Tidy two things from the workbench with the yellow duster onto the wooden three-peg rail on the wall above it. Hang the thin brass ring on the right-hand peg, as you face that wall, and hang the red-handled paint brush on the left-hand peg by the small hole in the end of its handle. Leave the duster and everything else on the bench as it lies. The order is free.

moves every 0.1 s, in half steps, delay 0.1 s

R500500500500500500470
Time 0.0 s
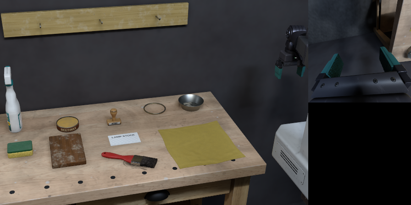C530 R646712689500600500403500475094e647663664

R490500502501504503500
R475500507504512506500
R450500516506524511500
R422498526508538518500
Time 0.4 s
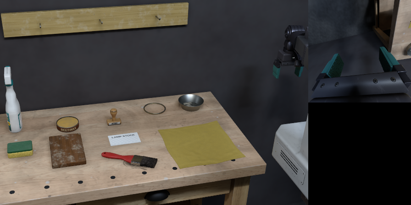C530 R643712690497600502402498480088e646663664

R400496532509548525500
R389492532507554531500
R384490529503556534500
R382486529500558537500
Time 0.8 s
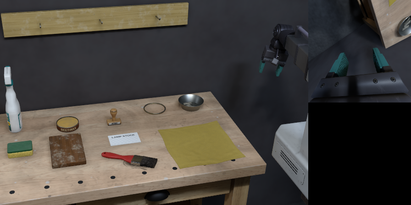C530 R620711697480597511404478518064e634663667

R383484527497556538500
R383482525492556540500
R384478523487556540500
R382476522482558542500
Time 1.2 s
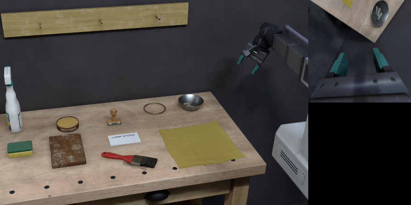C530 R599708701463591518423460550064e624663668

R383474520479556545500
R384470519474556546500
R386468518470556546500
R386466518467554547500
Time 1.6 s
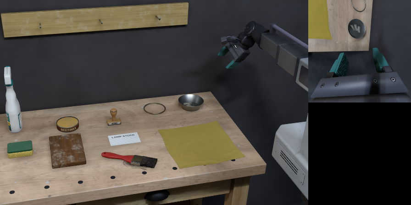C530 R576703706445581522463453581064e612664671

R391466517465552546500
R394464516461550547500
R399464514459546546500
R406466513458542543500
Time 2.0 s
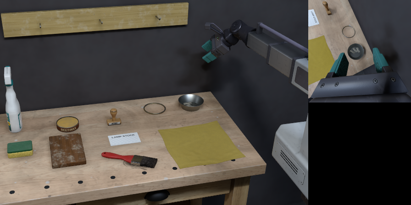C530 R554696709431567525508472596064e599663673

R424472510464534535500
R449478509474524526500
R472486505485514515500
hold
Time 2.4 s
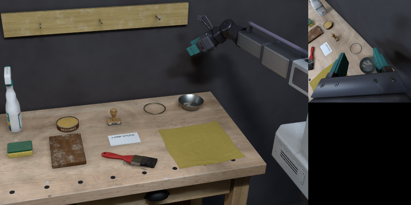C530 R540691711423557527533499595064e589663675

hold
R500498500
hold
B500501500
R500500500500500500500 B500509500
B500523500
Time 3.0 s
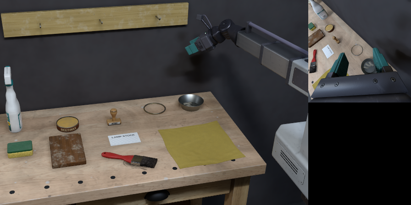C530 R540691711422556527533500594064e588663675

B500538500
B500550500
B500557500
B500559500
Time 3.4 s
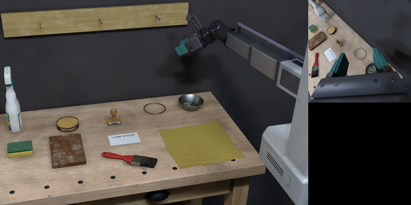C530 R523691706422556527533500594064e569663670

B500556500
B500549500
B500537500
B500522500
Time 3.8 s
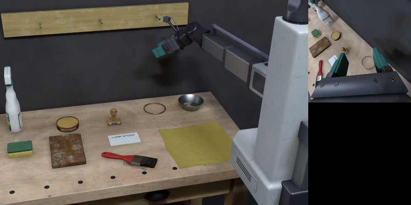C530 R502691701422557527533500594064e551663665

hold
hold
B500500500
R500504500
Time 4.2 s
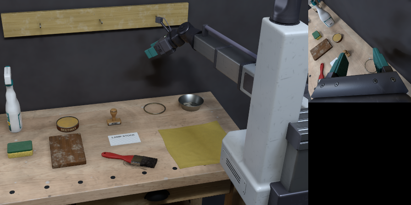C530 R497691700422557527533500594064e546663664

R496512498e500510500
R500520500e498520499
R502528501e500530500
R498540499e500538500
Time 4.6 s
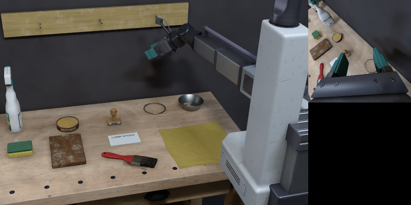C530 R497693700422557527533500594064e546665664

R498550499e497546501
R502556501e497548501
R502560501e497548503
R500560500e497548503
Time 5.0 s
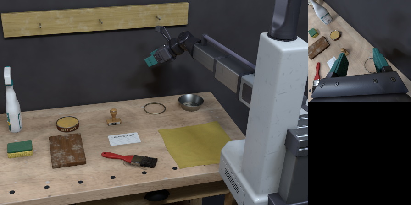C530 R497703700423557527533500594064e545677664

R498556499e497548501
R500556500e497546501
R500554500e500548500
R500554500e500546500
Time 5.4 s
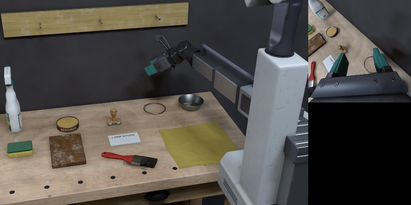C530 R497714700423558527533500594064e545687664

R500554500e500546500
R500554500e500548500
R500554500e500546500
R500554500e500546500
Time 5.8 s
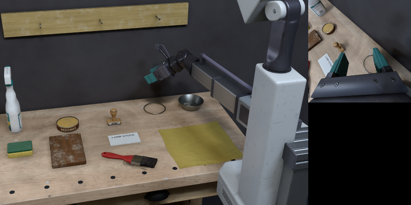C530 R497723700423558527533500594064e545694664

R500556500e499548502
R500556500e499546502
R500554500e500548500
R500554500e500546500
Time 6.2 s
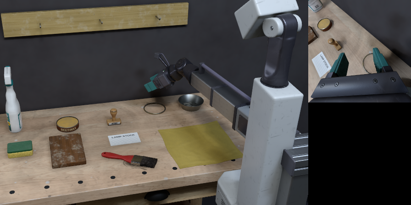C530 R497733700423558527533500594064e545704664

R500554500e500546500
R500556500e500548500
R500554500e500548500
R500556500e500548500
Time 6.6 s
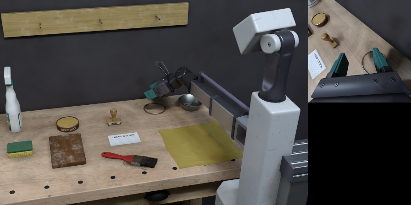C530 R497744700423558527533500594064e545717664

R500552500e500548500
R500546500e503548499
R500536500e504542500
R500526500e503528499
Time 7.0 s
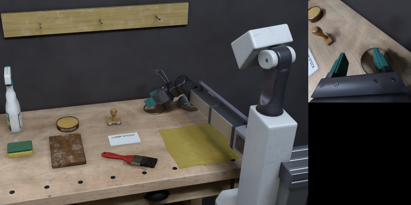C530 R497753699422557527533500594064e545726664

R500512500
hold
hold
hold
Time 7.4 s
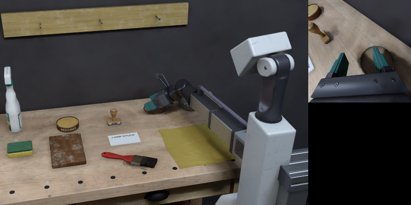C530 R497755699422557527533500594064e546728664

R500502500500500500466
R500508500498500495500
R501516498496500490500
R500526496494500482500
R499534493492500477500
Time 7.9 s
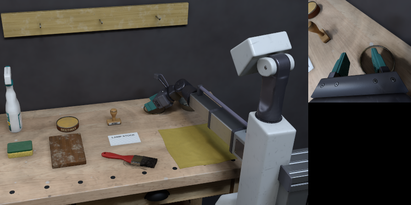C530 R497757699425561526533500594048e544728664

R498536495491500475500
R497532497492500477500
R498522499494500482500
R500514500496500488500
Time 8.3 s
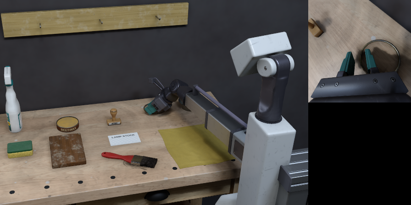C530 R496764698436573523533500594030e539728665

hold
R500504500499500497500
R500504500499500497470
hold
hold
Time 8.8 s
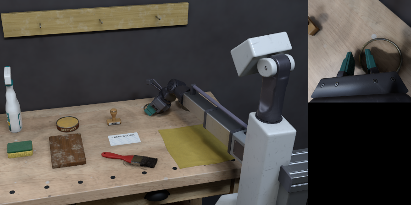C530 R496765698439576522533500594030e538728666

hold
hold
hold
hold
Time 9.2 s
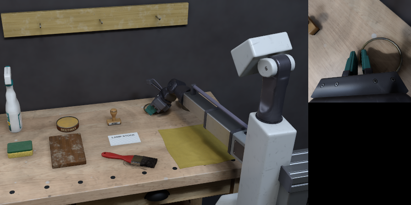C530 R497765698439576522533500594009e538728666

hold
hold
hold
R498498504500500504500
R499490502502500510500
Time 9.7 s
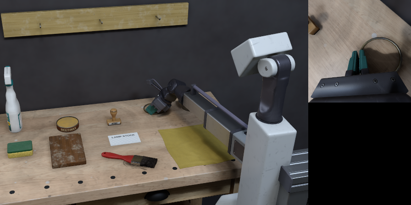C530 R497765698438575522534500594005e538728666

R503478497508500518500
R509468484509500521500
R517470459509500521500
R519478439506500516500
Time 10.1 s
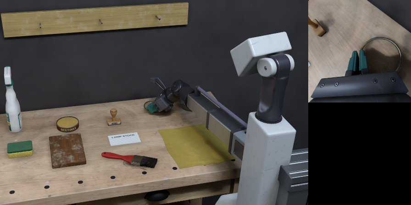C530 R498761696430567525534500594004e542728663

R519486434504500510500
R515490450
R507496473499498502500
R502498490
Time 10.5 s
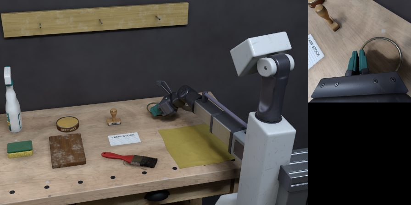C530 R501758685426562527534500594004e549728650

hold
hold
R500498500
R500494500
R500484500e501486498
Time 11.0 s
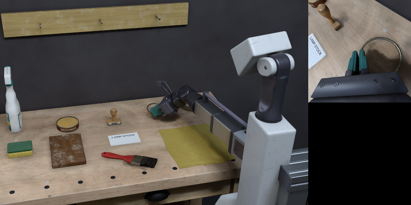C530 R501758684426562526533500594004e549727649

R500474500e501476498
R500466500e501468498
R500460500e501462498
R500452500e503456499
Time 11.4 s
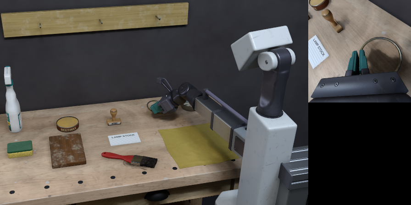C530 R501752684426562526533500594004e549721649

R500446500e503454497
R502438501e506452496
R500440500e503452497
R500442500e503452497
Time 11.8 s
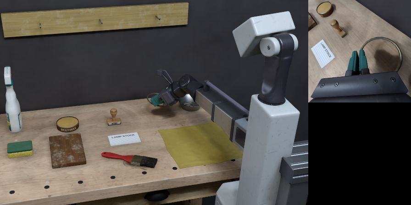C530 R501742684425560526533500594004e550711649

R500444500e501452498
R500444500e501454498
R500444500e501452498
R500446500e501454498
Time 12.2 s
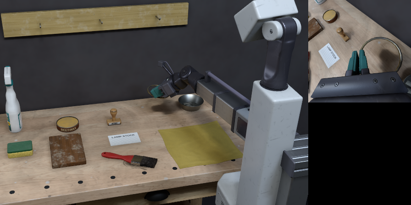C530 R501733684424560526533500594004e550704649

R500446500e501452498
R500444500e501452498
R500444500e501452498
R500444500e501452498
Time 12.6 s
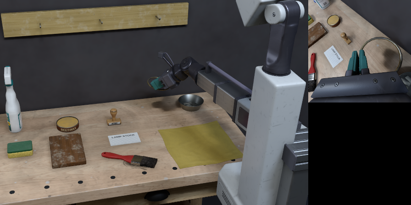C530 R501723684424560526533500594004e550694649

R500444500e501452498
R500444500e501454498
R500444500e501454498
R500444500e501454498
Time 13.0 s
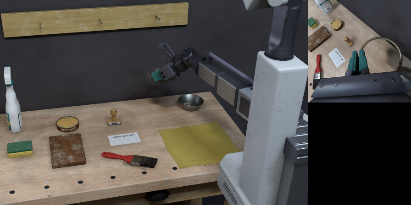C530 R501713684424560526533500594004e550684649

R500446500e501454498
R500444500e501454498
R500446500e501454498
R500446500e501454498
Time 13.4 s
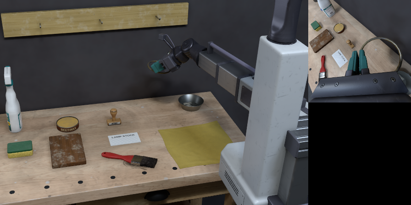C530 R501702684424560526533500594004e550671649

R500446500e501454498
R500444500e501454498
R500446500e501454498
R500446500e501454498
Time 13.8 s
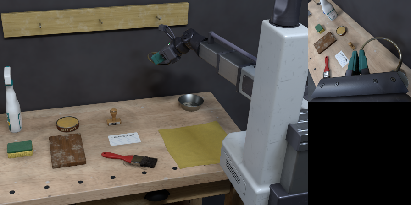C530 R501692684424560526533500594004e550661649

R500446500e501452498
R500450500e501452498
R500456500e498454499
R500466500e498464499
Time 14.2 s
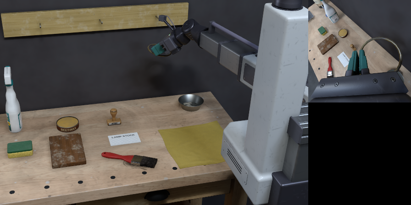C530 R501683684425561526533500594004e549654649

R500478500e501476498
R500490500e501490498
hold
hold
